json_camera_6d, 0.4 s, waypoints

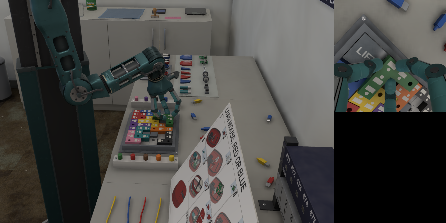R 5 10 1337, 29 88 37, 21 31 -93, 26, tips 0 -22 152, 16 9 150, -20 12 152. Base. Camera 687, 0 -88 -47
{"arm": {"position": [0.005, 0.010, 1.337], "rotation": [0.933, -0.349, 0.090, 0.207, 0.315, -0.926], "gripper": 0.026, "thumb": [0.000, -0.022, 0.152], "index": [0.016, 0.009, 0.150], "middle": [-0.020, 0.012, 0.152]}, "base": [0.000, 0.000, 0.000]}

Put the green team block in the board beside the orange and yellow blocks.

{"arm": {"position": [0.006, 0.011, 1.335], "rotation": [0.931, -0.356, 0.080, 0.206, 0.332, -0.921], "gripper": 0.011, "thumb": [0.000, -0.019, 0.151], "index": [0.017, 0.009, 0.150], "middle": [-0.016, 0.008, 0.150]}, "base": [0.000, 0.000, 0.000]}
